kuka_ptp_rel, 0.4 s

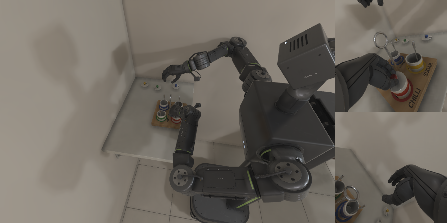R joints 96 85 -89 138 45 -58 50, 482 -282 252, 41 -10 -91, 90 24 37, 33, tips 12 16 105, 18 62 105, 4 62 105, -11 63 103, -23 64 92. L joints 62 6 -84 105 27 -67 75, 419 -192 90, -2 -32 -95, -86 49 -15, 11, tips 14 -27 105, 18 -50 105, 4 -50 105, -10 -45 102, -23 -46 92. Torso joints 748. Camera 387 398 804, 9 -64 -77, -99 -15 1

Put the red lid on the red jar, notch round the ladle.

R: PTP_REL {A1 -1.13, A2 0.41, A3 -0.74, A4 -1.31, A5 -1.66, A6 1.18, A7 0.15}
R: GRIP(43.8)
R: SET_thumb({thumb_x -0.1, thumb_y -6.0, thumb_z 0.0})
R: SET_index({index_x -0.4, index_y 6.5, index_z -0.5})
R: SET_middle({middle_x 0.0, middle_y 5.4, middle_z 0.0})
R: SET_ring({ring_x 0.0, ring_y 5.9, ring_z 0.0})
R: SET_little({little_x -0.1, little_y 5.9, little_z 0.0})
L: GRIP(7.4)
L: SET_thumb({thumb_x 0.1, thumb_y 5.0, thumb_z 1.2})
L: SET_index({index_x 0.0, index_y -3.6, index_z 0.8})
L: SET_middle({middle_x -0.2, middle_y -2.5, middle_z 0.4})
